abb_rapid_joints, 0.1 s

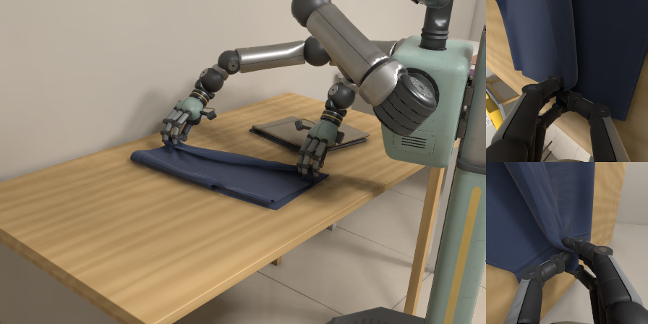R joints 87 14 -98 54 -36 28 68, 741 75 44, 20 74 -64, 16 62 77, 0, tips 0 0 140, 23 2 144, 0 17 149, -23 -2 142. L joints 124 -19 -113 123 -78 27 -67, 316 69 34, 15 57 -81, -21 -78 -59, 0, tips 0 -2 140, 23 -1 144, 0 -18 149, -23 5 140. Torso joints 577. Base. Camera -74 1610 721, 33 -86 -39, -92 -38 6
T_ROB_R: MoveAbsJ [87.0,13.6,-97.7,53.7,-35.8,27.5,67.7], vmax, fine, tool0;
T_ROB_R: g_MoveTo 0.0;
T_ROB_R: Set_thumb [0.0,-0.1,140.1];
T_ROB_R: Set_index [23.0,1.6,143.6];
T_ROB_R: Set_middle [0.0,17.3,149.2];
T_ROB_R: Set_ring [-23.0,-2.1,141.7];
T_ROB_L: MoveAbsJ [123.7,-19.2,-113.5,122.8,-78.1,27.5,-67.1], vmax, fine, tool0;
T_ROB_L: g_MoveTo 0.0;
T_ROB_L: Set_thumb [0.0,-2.3,140.1];
T_ROB_L: Set_index [23.0,-1.4,144.1];
T_ROB_L: Set_middle [0.0,-18.4,149.1];
T_ROB_L: Set_ring [-23.0,5.5,140.5];
Set_torso [577.4];
Set_base [0.0,0.0,0.0];

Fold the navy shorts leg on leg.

T_ROB_R: MoveAbsJ [87.0,13.9,-97.6,53.8,-35.7,27.4,67.7], vmax, fine, tool0;
T_ROB_R: g_MoveTo 3.3;
T_ROB_R: Set_thumb [0.0,-14.1,145.1];
T_ROB_R: Set_index [23.0,12.6,146.6];
T_ROB_R: Set_middle [0.0,12.3,146.2];
T_ROB_R: Set_ring [-23.0,12.9,146.7];
T_ROB_L: MoveAbsJ [123.8,-19.0,-113.0,123.0,-78.0,27.7,-67.0], vmax, fine, tool0;
T_ROB_L: g_MoveTo 1.7;
T_ROB_L: Set_thumb [0.0,14.7,145.1];
T_ROB_L: Set_index [23.0,-12.4,146.1];
T_ROB_L: Set_middle [0.0,-12.5,146.1];
T_ROB_L: Set_ring [-23.0,-12.5,146.5];
